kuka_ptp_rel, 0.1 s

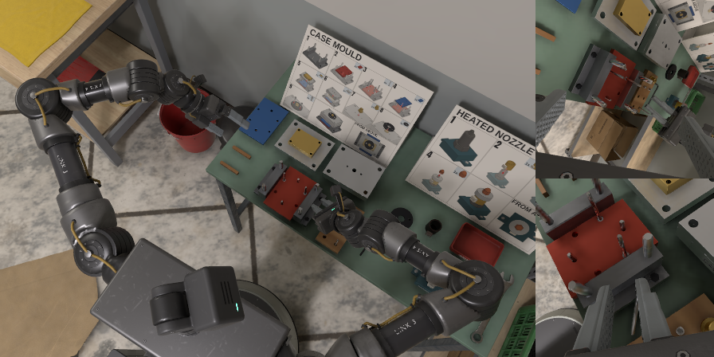R joints 99 37 -115 124 -30 -18 -77, 492 -83 105, 30 57 -76, 89 -45 1, 22. L joints 111 59 -106 113 -43 24 -8, 523 227 242, 18 -68 -71, 19 -68 71, 110. Torso joints 707. Base. Camera 82 -179 1347, 30 20 -93, 51 -86 -2

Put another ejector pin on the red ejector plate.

R: PTP_REL {A1 -0.12, A2 4.10, A3 -0.45, A4 2.36, A5 -0.06, A6 0.19, A7 -2.33}
